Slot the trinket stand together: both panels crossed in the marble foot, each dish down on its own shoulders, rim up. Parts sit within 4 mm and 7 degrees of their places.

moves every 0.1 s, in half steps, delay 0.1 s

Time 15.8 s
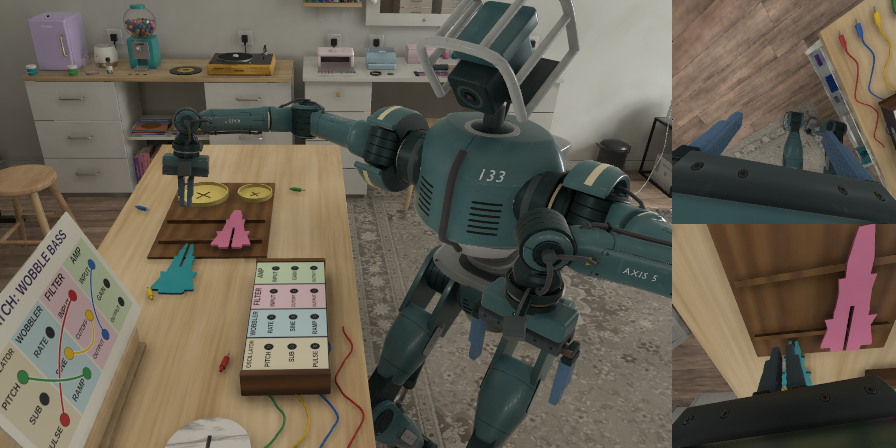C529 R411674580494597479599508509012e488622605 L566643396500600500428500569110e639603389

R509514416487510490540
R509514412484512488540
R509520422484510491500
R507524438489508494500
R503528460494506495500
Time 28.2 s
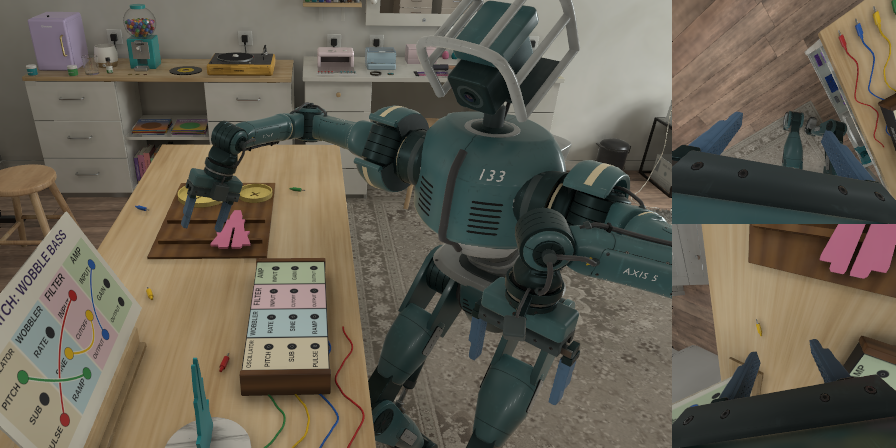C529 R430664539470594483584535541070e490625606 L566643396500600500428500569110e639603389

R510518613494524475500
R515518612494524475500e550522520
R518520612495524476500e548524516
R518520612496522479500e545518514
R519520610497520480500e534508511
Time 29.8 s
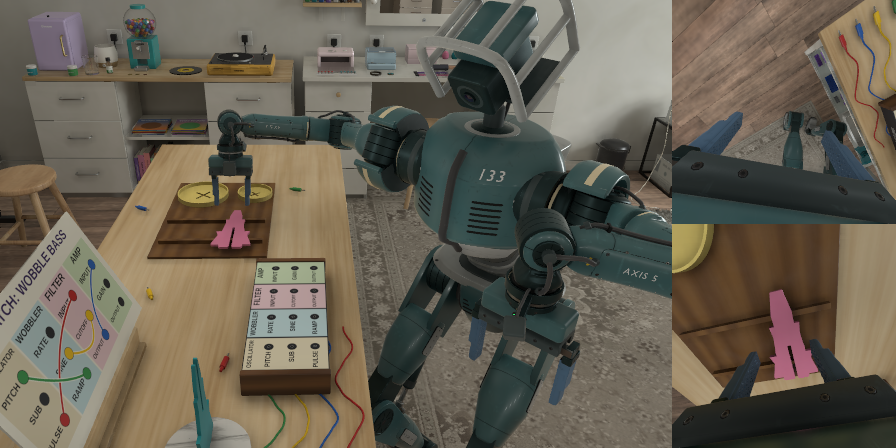C529 R439679595500598480600501504070e513634615 L566643396500600500428500569110e639603389

R504522495
R503542492500502497500
R504556491
R504560491e502516497
R504550495e502516497
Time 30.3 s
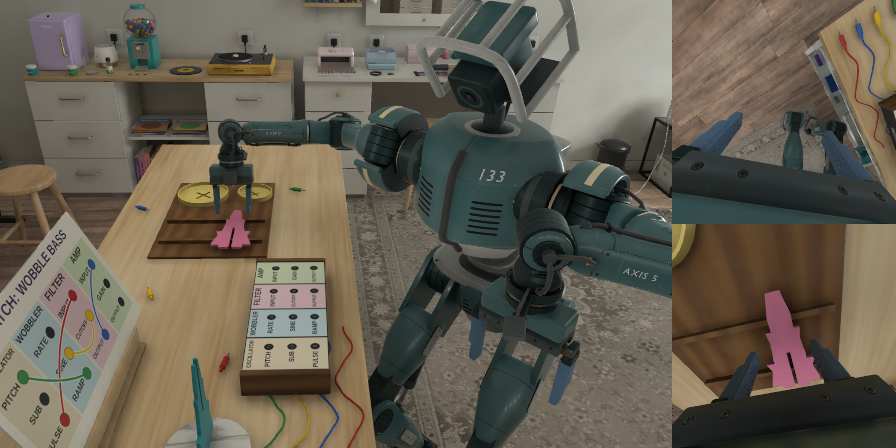C529 R439687594501598480600500503070e513634614 L566643396500600500428500569110e639603389

R501536498e500510497
R502518501e498504499
R502506501
hold
R500500500500500500460
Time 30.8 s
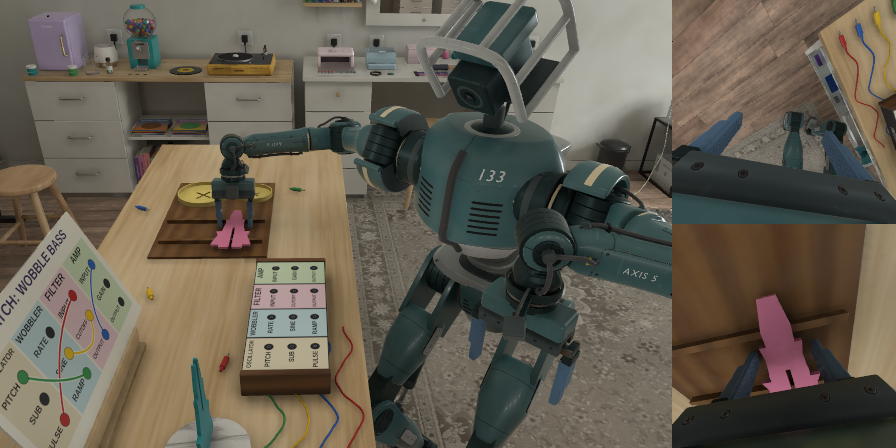C529 R440695593501598480600500503070e514637614 L566643396500600500428500569110e639603389

R500500500500500500460
R500500500500500500460
R500500500500500500460
R500500500500500500490
R500500500500500500490
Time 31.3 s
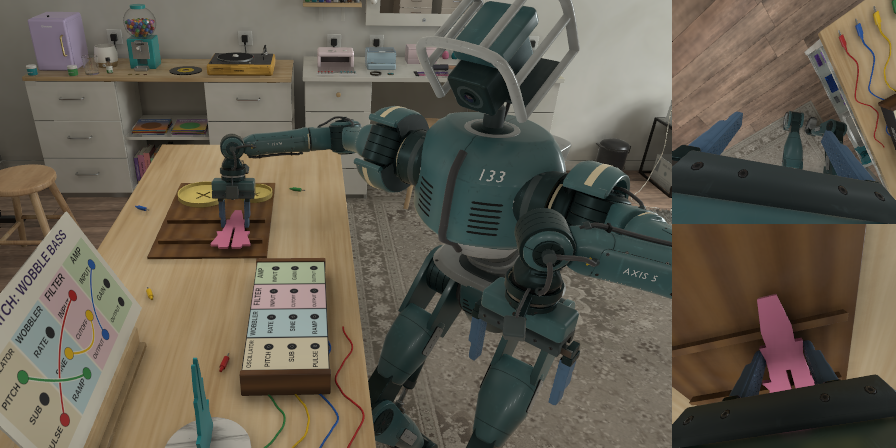C529 R440695593501598480600500503052e514637614 L566643396500600500428500569110e639603389

R500496500500500500490
R500480500
R500460500
R500450500
R500454500e497494500
R500472500
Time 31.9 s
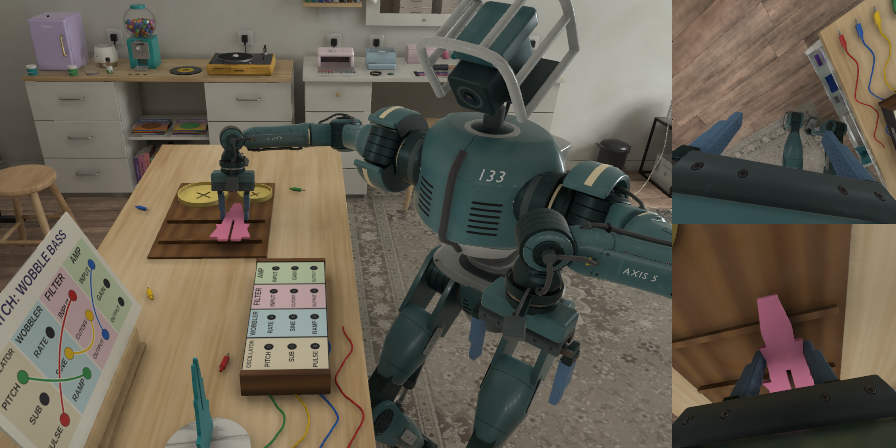C529 R440688593501598480600500503052e514635615 L566643396500600500428500569110e639603389

hold
R500500500
hold
R500496500
R500478497498496499500
R500458493497490500500
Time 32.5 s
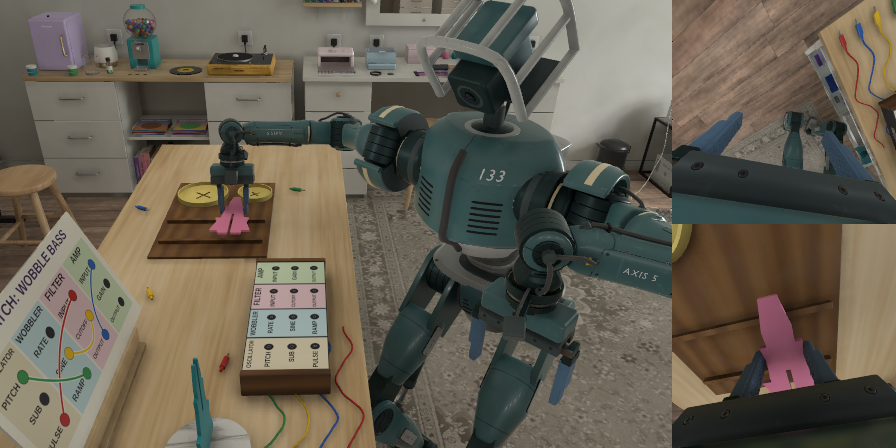C529 R440684593501598480600500503052e514635615 L566643396500600500428500569110e639603389

R502444474492484504500
R505438451491476506500e490500497
R504442425488468509500e482504494
R506450404486462509500e476504492
R508456393483458512500e474504491
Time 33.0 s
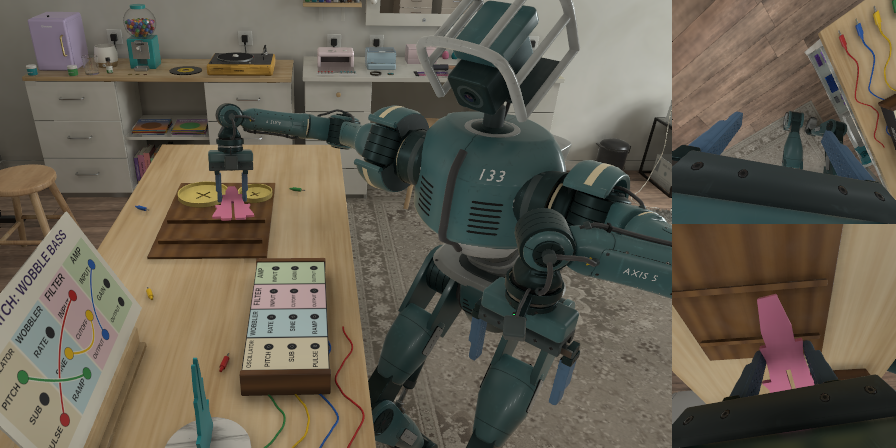C529 R440671584501596474598504521052e511633614 L566643396500600500428500569110e639603389

R508458390482458514500e473502489
R510462392481456515500e471502488
R508462390479454517500e467498487
R507462395480454520500e465498486
R509462396480454523500e465498483
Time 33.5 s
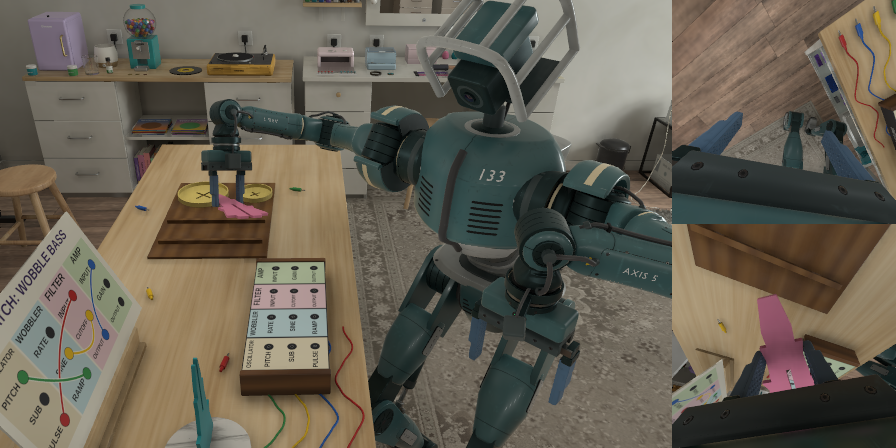C529 R442660555502591459581523555052e504634611 L566643396500600499428500569110e639603389

R509462399479456524500
R507462402478456526500
R506464404479458527500
R507464402479458527500
R507466405480460530500e463486479
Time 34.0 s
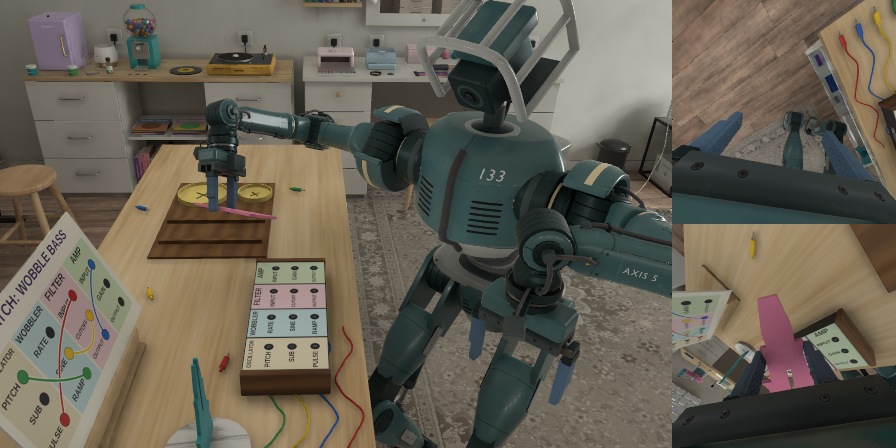C529 R444650528502583444545549575052e494631607 L566643396500600499428500569110e639603389

R508466408479460531500e463486477
R508464408479462534500
R506464409479464534500
R508464408479464534500
R506464409479464537500
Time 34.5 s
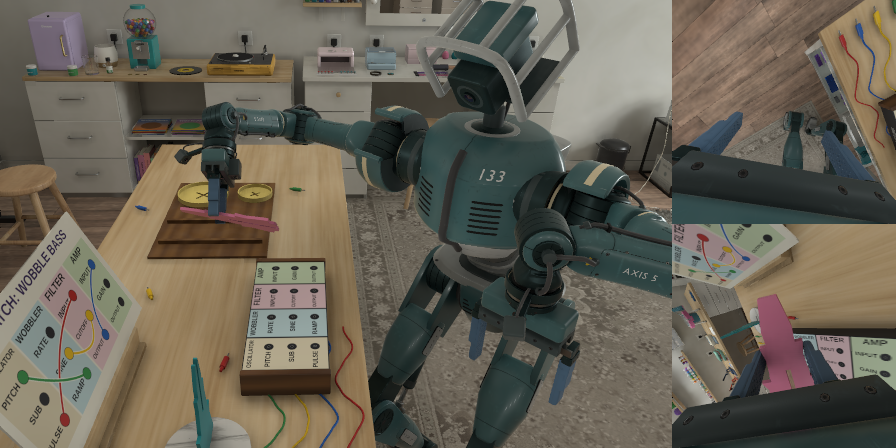C529 R446641503502572431500569572052e484625601 L566643396500600500428500569110e639603389

R506464409478466539500
R505464408478468539500
R506464406480470540500
R507464405478472541500
R507462405478474541500
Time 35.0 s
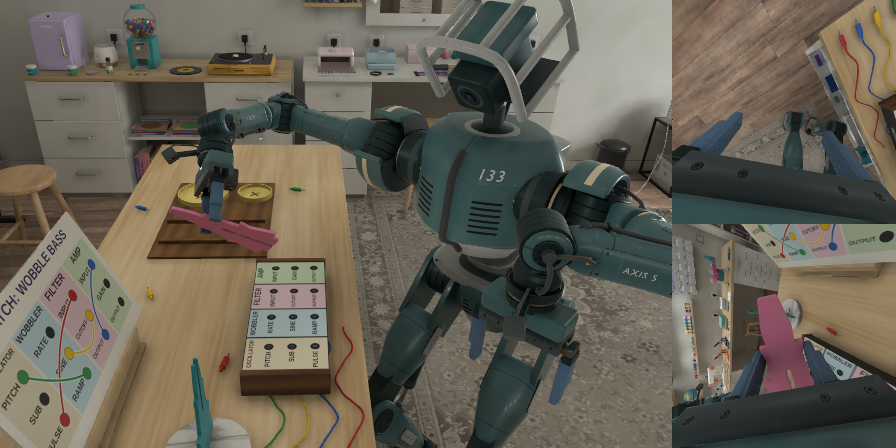C529 R447631479503559419454573551052e473613591 L566643396500600499428500569110e639603389

R506462404479474544500
R506460399479476544500e467454432
R505460398479478544500e470454427
R506458396478480546500
R506460396479480544500
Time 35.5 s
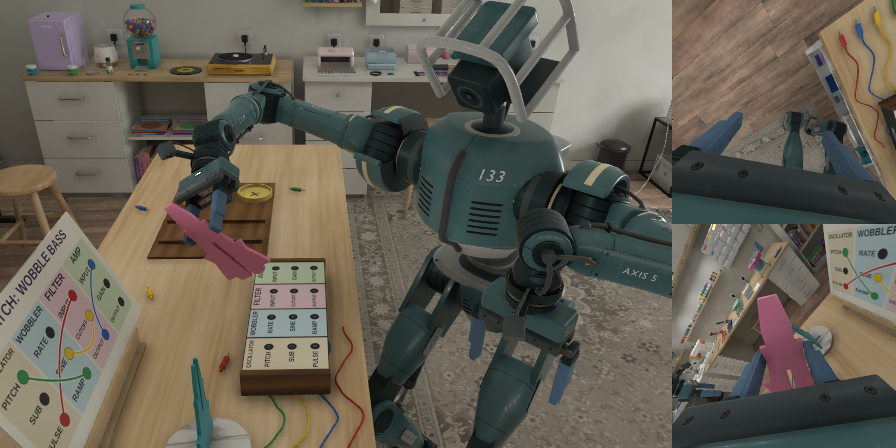C529 R449621452503544410419554524052e465601574 L566643396500600499428500569110e639603389

R506458394480482543500
R506458394480486543500
R507458395481488541500
R506460399484490538500
R505472408487494530500
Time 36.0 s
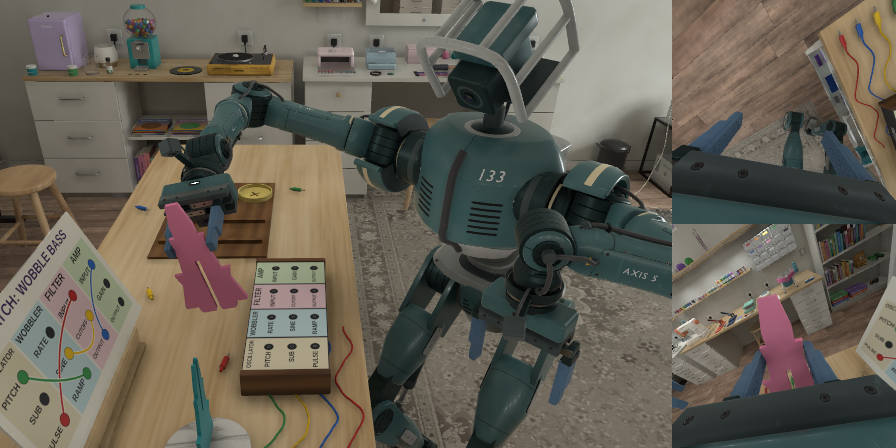C529 R451610424503529404402520503052e459597551 L566643396500600499428500569110e639603389

R502486421489496524500
R500506447492496514500
R499522472495498506500
R499518492498500503500
R501506498
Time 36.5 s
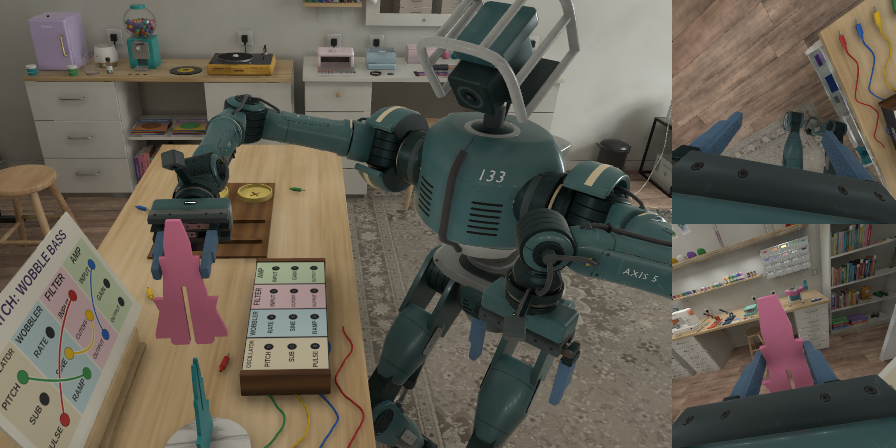C529 R452609407503521402400502497052e458599535 L566643396500600499428500569110e639603389

hold
hold
R498518499
R498532499
R498530499
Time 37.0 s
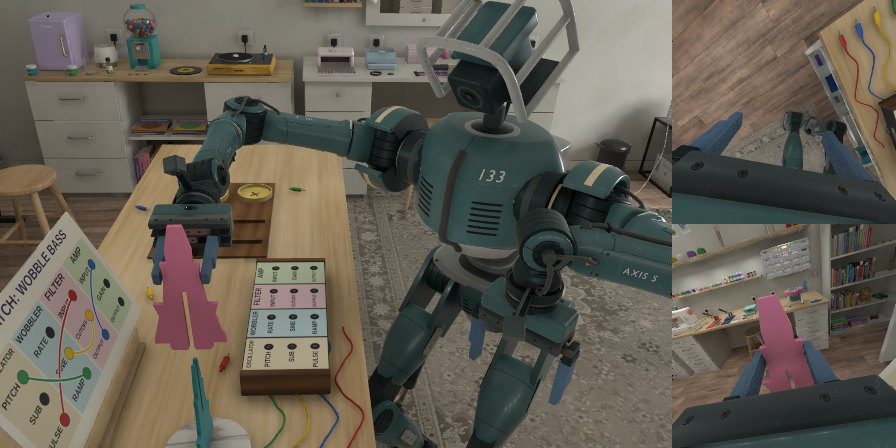C529 R452611406503521402400501497052e458600535 L566643396500600500428500569110e639603389

R500516500
R502514501
R500520500
R500528500
R500536500
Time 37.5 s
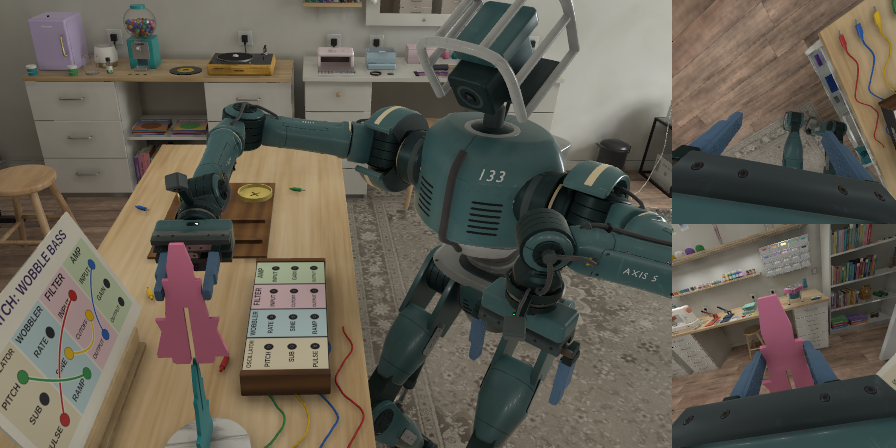C529 R452617406503521402400501497052e457603535 L566643396500600500428500569110e639603389

R500552500
R501572498
R501582498
R503580500
R502570501
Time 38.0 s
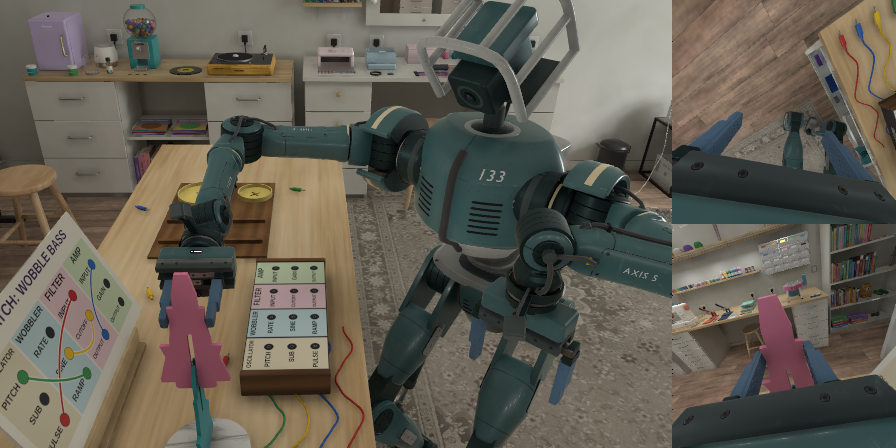C529 R452630406503520402400500497052e456611534 L566643396500600499428500569110e639603389

R500560500
R500554500
R500554500
R500564500
R500572500
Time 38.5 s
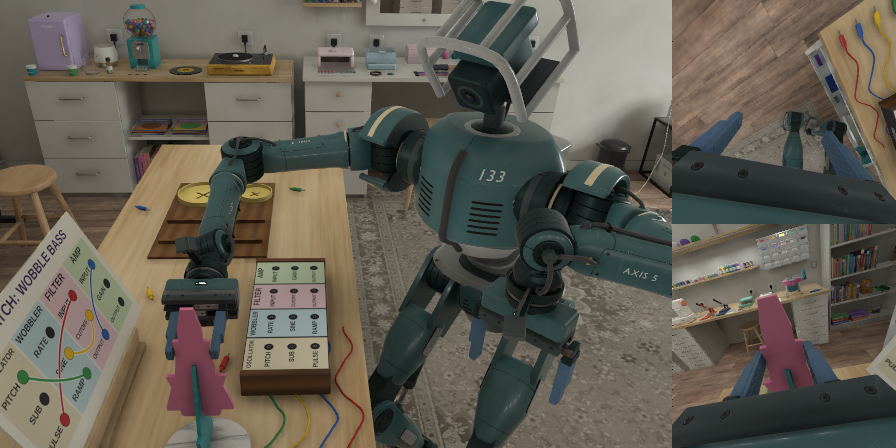C529 R453644406503520402400500497052e457622534 L566643396500600499428500569110e639603389

R502572501504500501500
R500566500
R500552500502500501500
R499540502
R499524502
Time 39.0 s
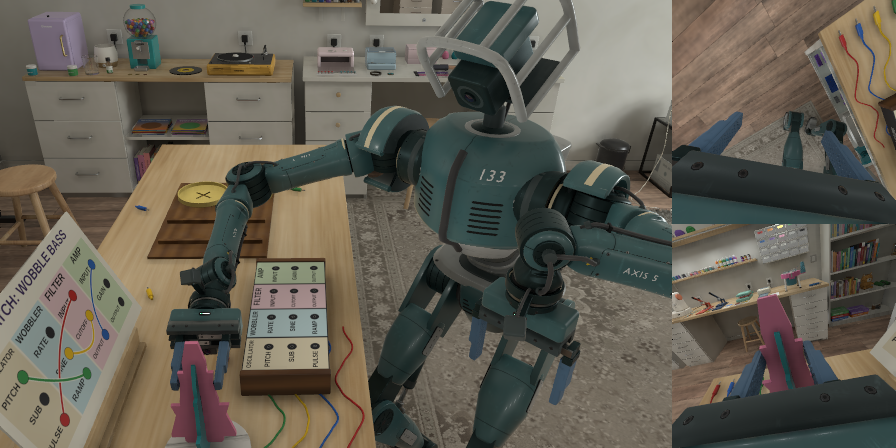C529 R453658406503521402400500497052e459637534 L566643396500600499428500569110e639603389

hold
hold
hold
R500514500
R502522501
R500524503
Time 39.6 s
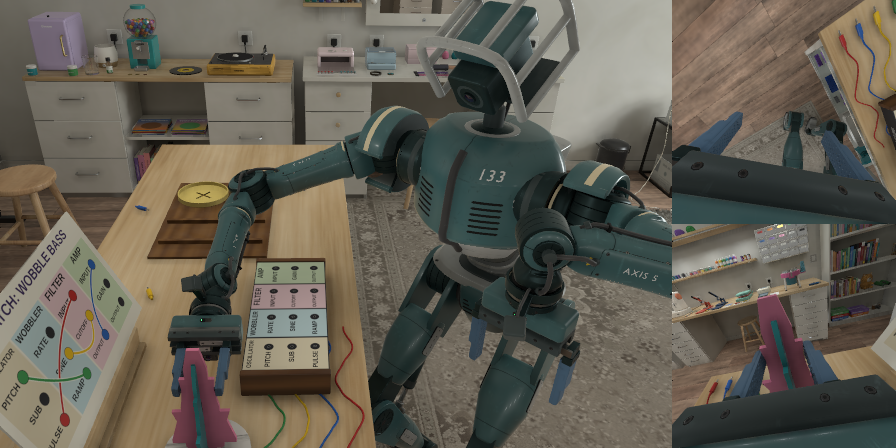C529 R453661406503520402400500497052e460640534 L566643396500600499428500569110e639603389

R499520502
R499518502503500500500
R499518502
R499520502
R499520502
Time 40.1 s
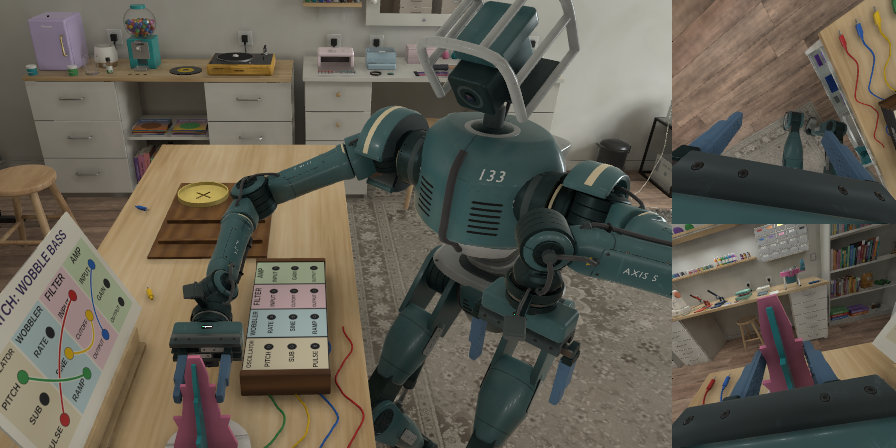C529 R453665406503521402400499497052e462644534 L566643396500600500428500569110e639603389

R500516500
hold
R499508502
R499508502
hold
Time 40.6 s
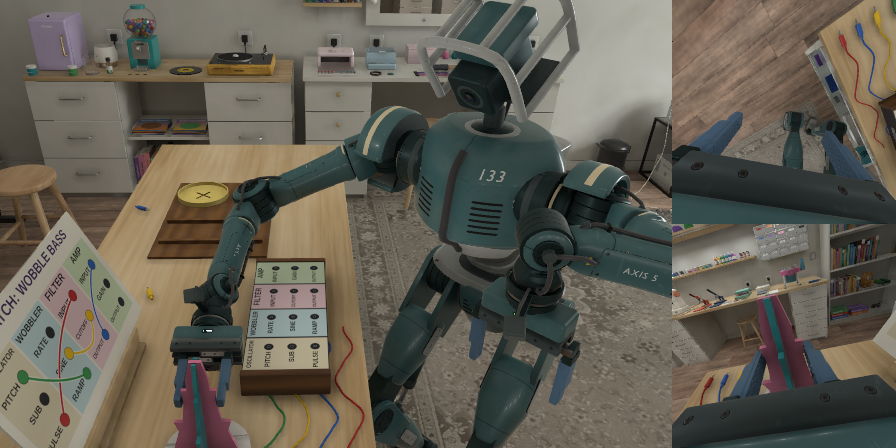C529 R453666406502521402400499497052e462645533 L566643396500600499428500569110e639603389

R499508502503500500518
hold
hold
hold
hold
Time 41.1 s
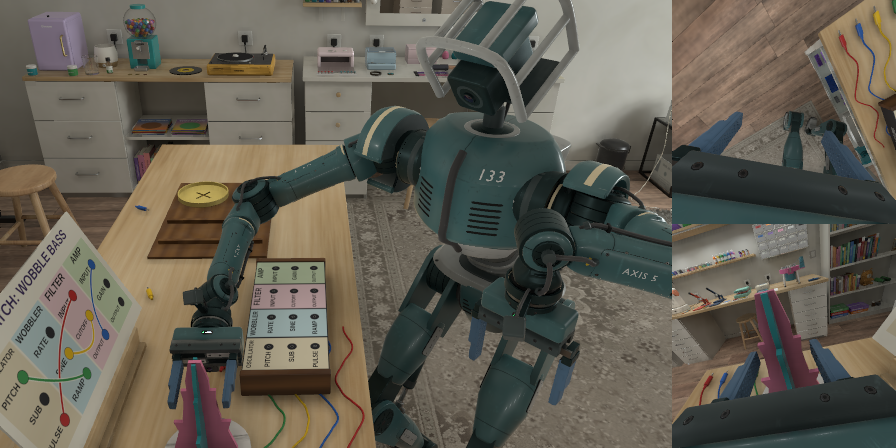C529 R453667407503522402400500497070e462645534 L566643396500600500428500569110e639603389

hold
R501494518
R501490541
R500486566502502494500
R503486582504502485460
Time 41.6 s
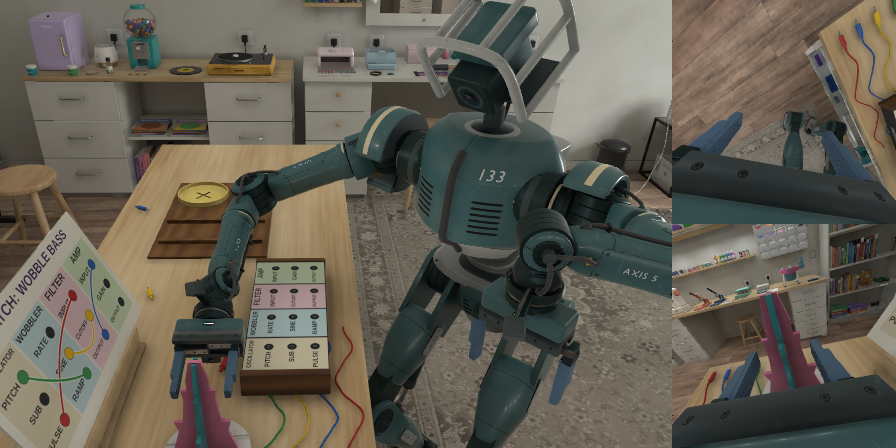C529 R453666412502522402400500498070e461643538 L566643396500600500428500569110e639603389

R507486596508506473460
R513494608515510461460
R515496612518514453462
R518502612520516447500
R518504612520518445500
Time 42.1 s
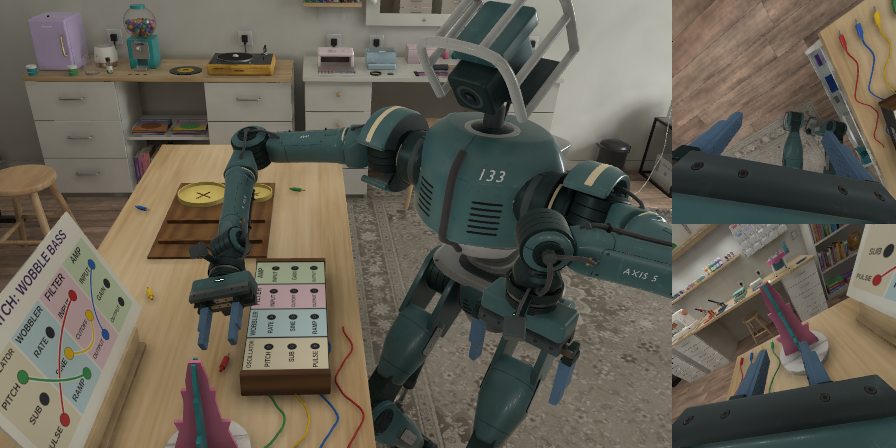C529 R456664439502532405405531509038e459625560 L566643396500600500428500569110e639603389

R518506612521522443500
R514506607521524443500e540454583
R512504600521524446500e549490588
R508506599521526446500
R502508602522530444500
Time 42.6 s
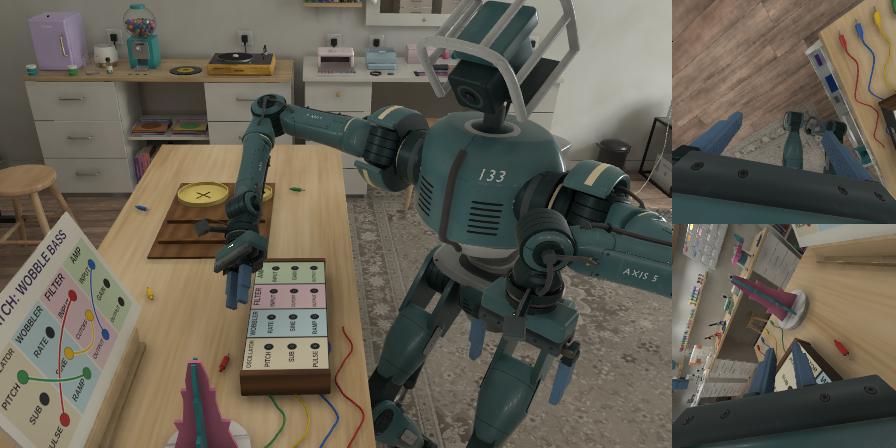C529 R460665467502547412436568535022e468613583 L566643396500600500428500569110e639603389

R497508603522534444500e573546583
R490508603524536445500
R485510602524538448500
R483508598523540450500
R480510598523544450500
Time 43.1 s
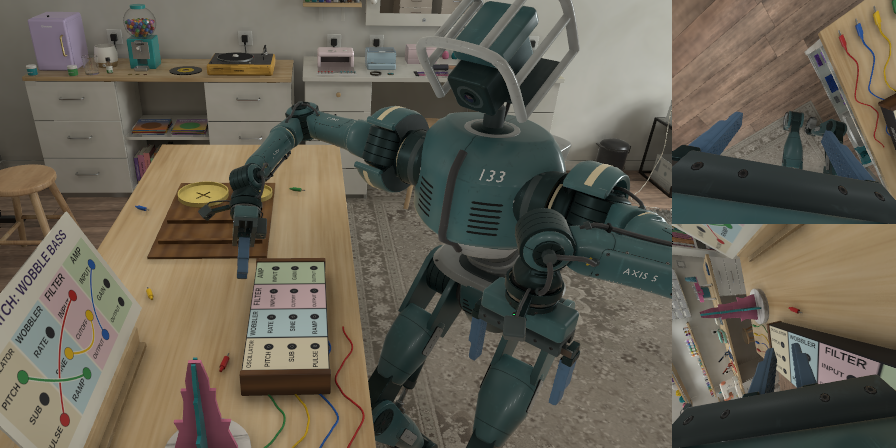C529 R458667494502562422489578562022e487623603 L566643396500600500428500569110e639603389

R476510597523546450500
R473512595524546453500e538506519
R468512594524548455500e532500517
R465510592523550457500e526494515
R465510592523552457500e518494509
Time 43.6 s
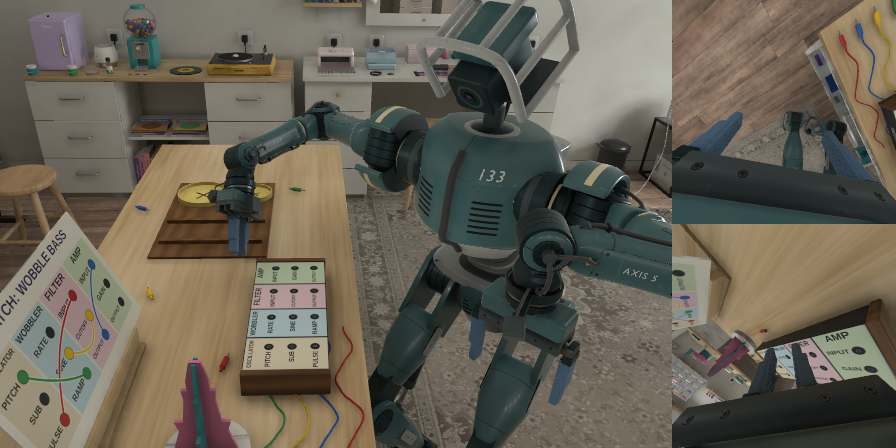C529 R452669519501576435548557567022e500625611 L566643396500600500428500569110e639603389

R465510592523554460500
R465510592523554463500
R468510591521554466500
R466508590521556469500e509492504
R467510593521558469500
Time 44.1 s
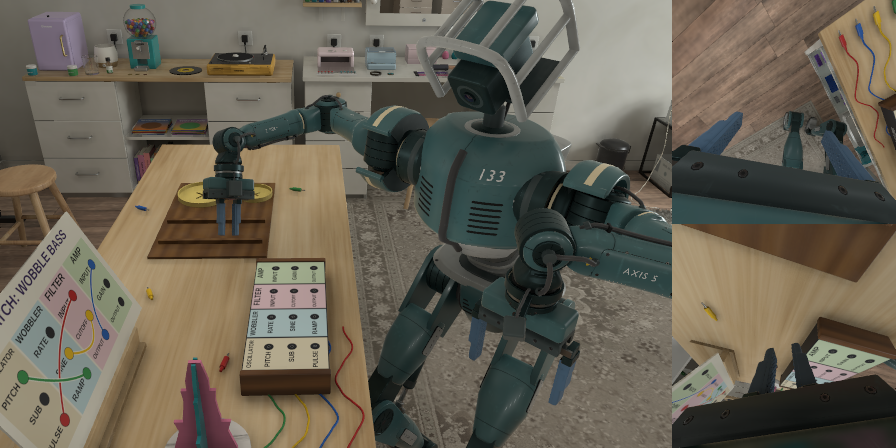C529 R444671543501587451590521539022e504622613 L566643396500600500428500569110e639603389

R466510595522560471500
R464510596522562474500
R464508596523562477500e496488499
R465510599521562479500e494492498
R462510602522562481500e488490496
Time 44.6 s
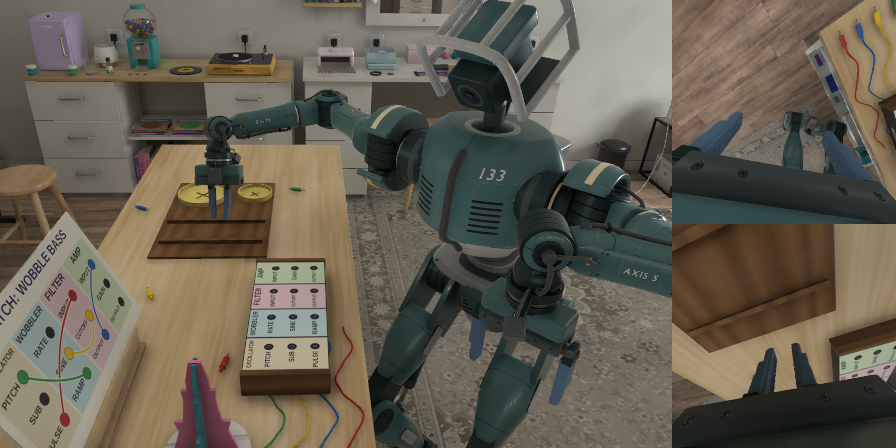C529 R435674569501595468599494486022e504618614 L566643396500600500428500569110e639603389

R461508604519562485500e486486495
R462508607520562487500e480488493
R462508609521562489500e477490490
R460510608522560491500e471492485
R460510608519556495500e468496483
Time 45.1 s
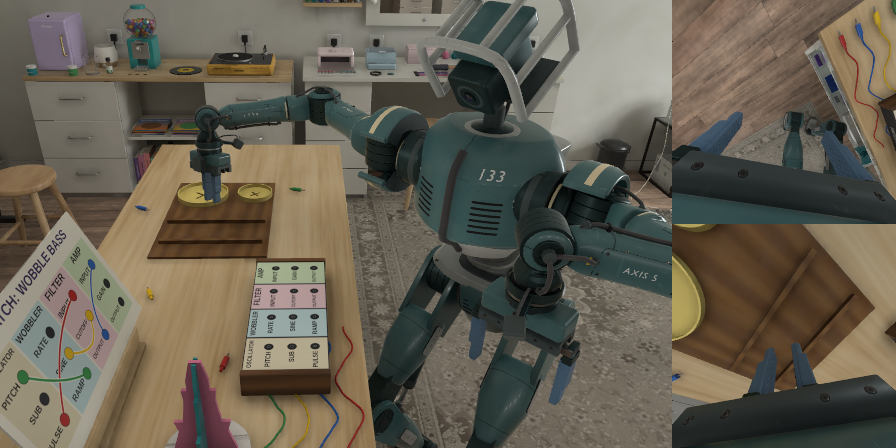C529 R425676597501599486574490433022e500616612 L566643396500600500428500569110e639603389

R460510608518552496500
R465514599514546498500
R469520584513538500500
R478526559510526500500
R486530532507514500500
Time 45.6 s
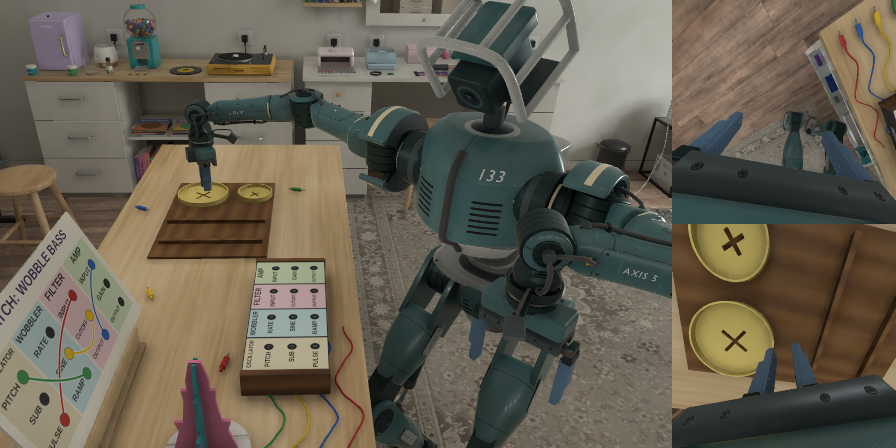C529 R416679622501600499539498408022e489615606 L566643396500600500428500569110e639603389

R493524515
R496512505502502501500
hold
hold
R500500500
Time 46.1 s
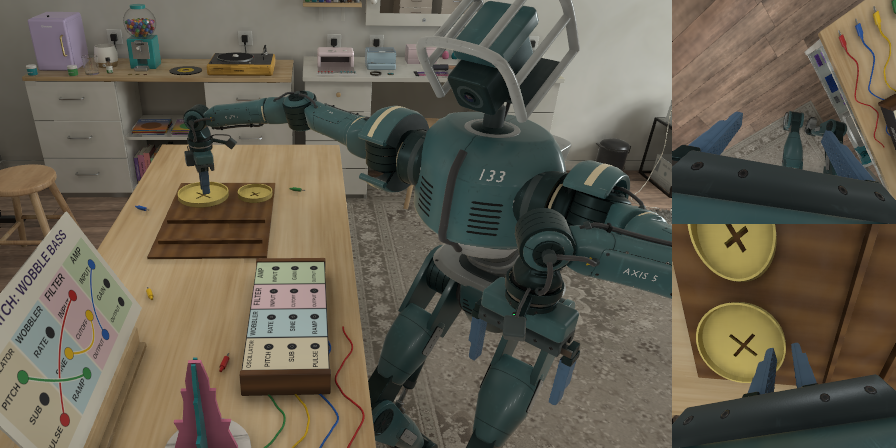C529 R415683625500600501535501406022e485616603 L566643396500600500428500569110e639603389

hold
R502506501
R503520500
R504536501498500499500
R503544502
R502544501
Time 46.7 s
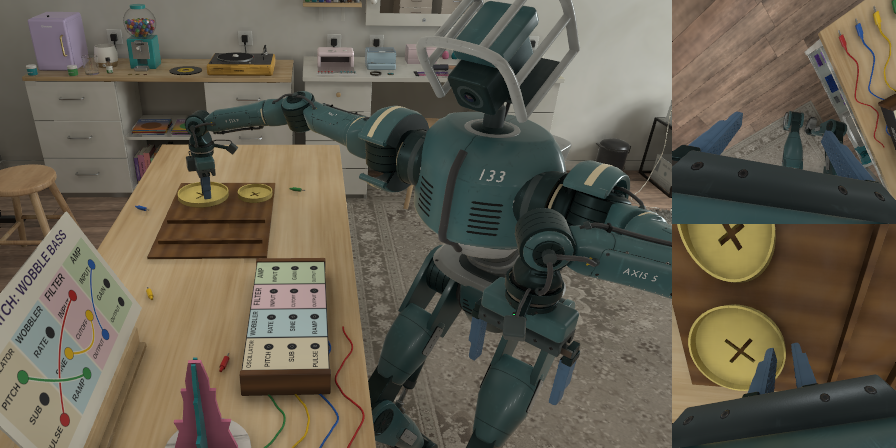C529 R416689625501600500535500406022e485616602 L566643396500600500428500569110e639603389

R502534501
R500524500
R500512500
hold
hold
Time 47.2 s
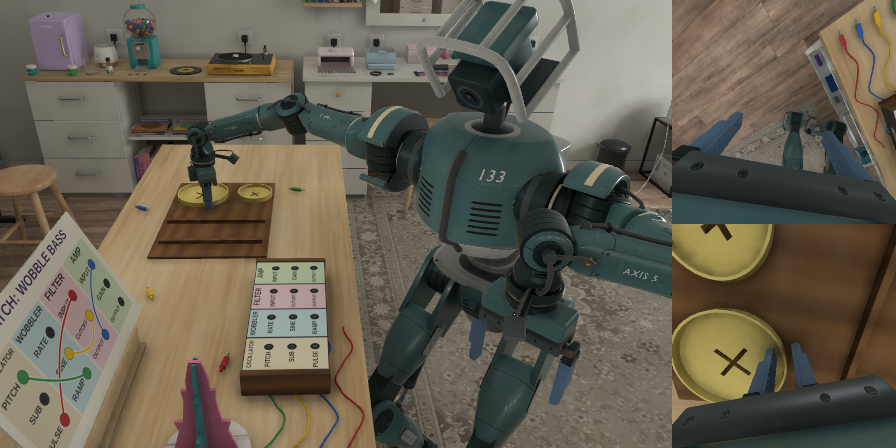C529 R416695626501600500535500406022e482617600 L566643396500600500428500569110e639603389

R500502500500500500478
hold
hold
hold
hold
hold
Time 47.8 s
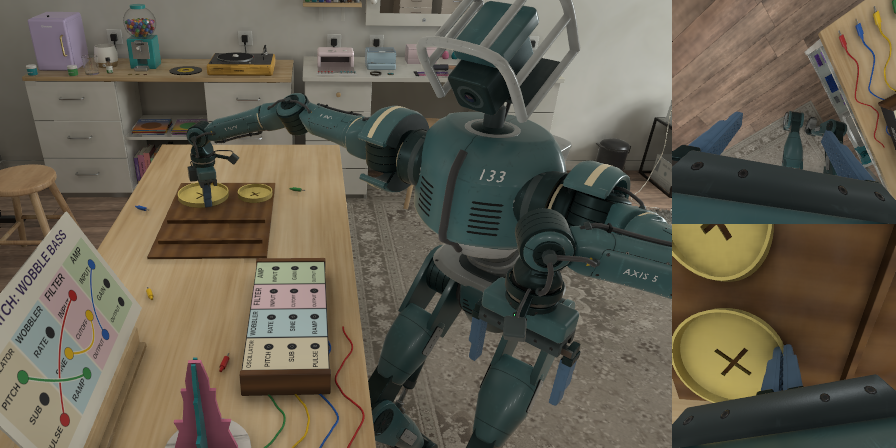C529 R416695626500600501535500406002e482617600 L566643396500600500428500569110e639603389

R500496500
R500478500
R500458500
R502448501
R500454500e513498510
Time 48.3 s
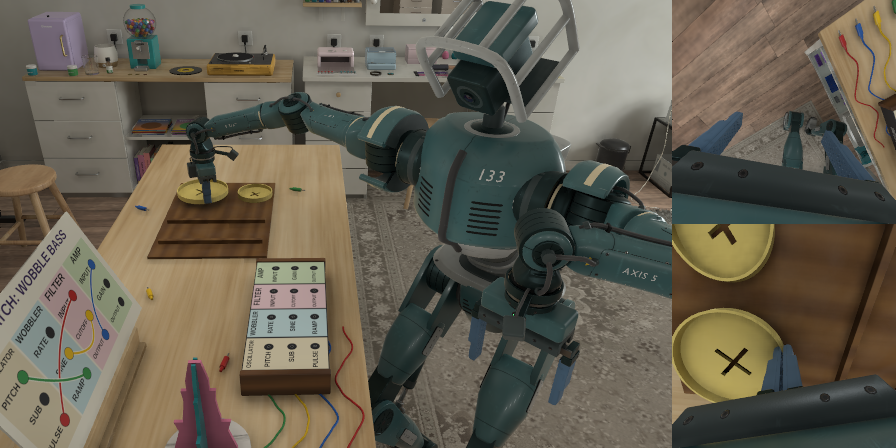C529 R416691626501600500534500406001e484616602 L566643396500600500428500569110e639603389

R500474503e508502506
R500492500e503502502
Re500500500
hold
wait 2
R498500499
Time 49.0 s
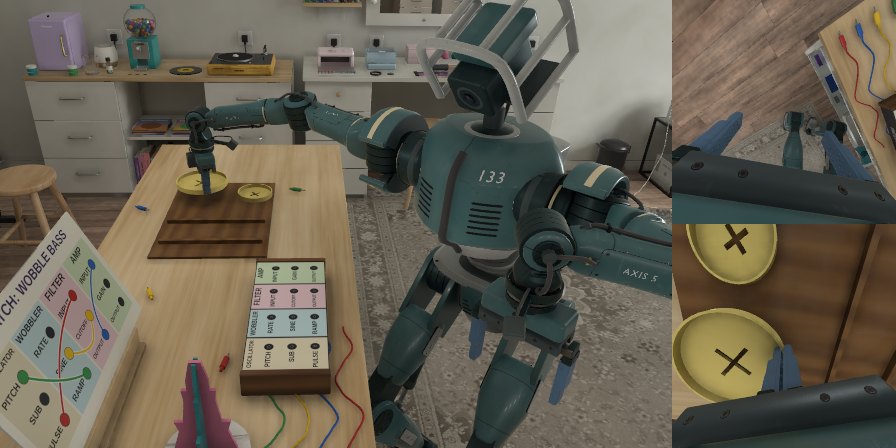C529 R416685626501600500535500406001e486616603 L566643396500600500428500569110e639604389

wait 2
R501480498500496500500
R503458492500494500500
R511442476500490500500
R518440456500484500500
R528446433500480500500e547496531
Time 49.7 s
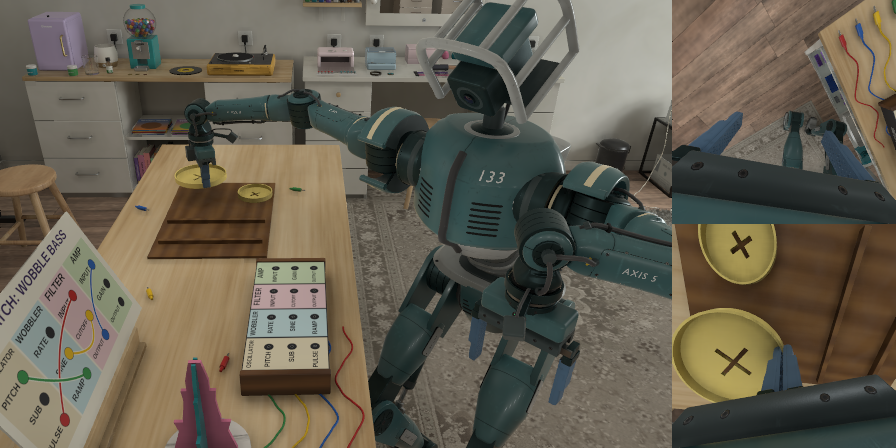C529 R417678623501600500539500408001e489615605 L566643396500600499428500569110e639604389

R535456414500476500500
R540464402500474500500
R544470400500472500500
R542470399498472499500
R542470399498470499500e511504506
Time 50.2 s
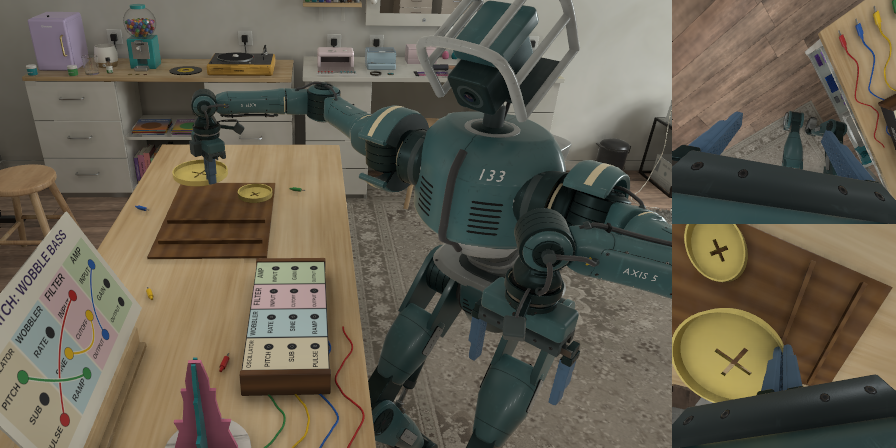C529 R426666601500600501558501418001e500613612 L566643396500600500428500569110e639603389

R542470399498468499500
R544470400498466499500
R544472400500466497500
R542472399498466499500
R541470400498464499500e471506485
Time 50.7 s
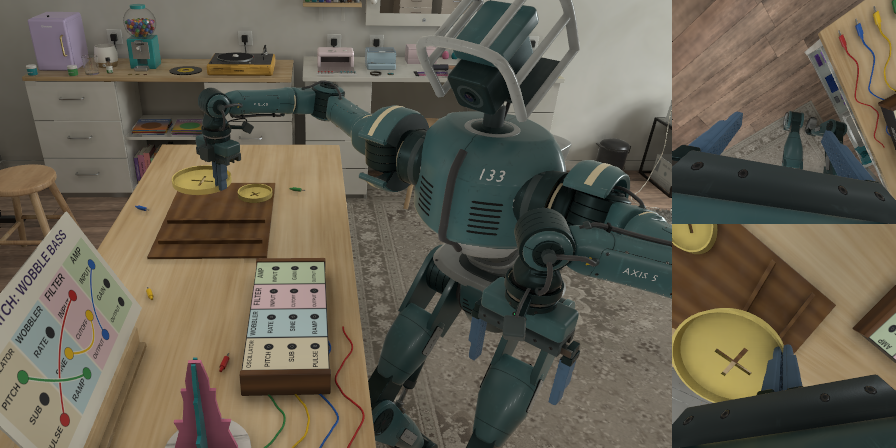C529 R437658575500600501579500439001e500612612 L566643396500600499428500569110e639603389

R542470399498464499500e463512482
R542470399498464499500
R541470400498462499500
R542470402498462499500
R542470402498462499500
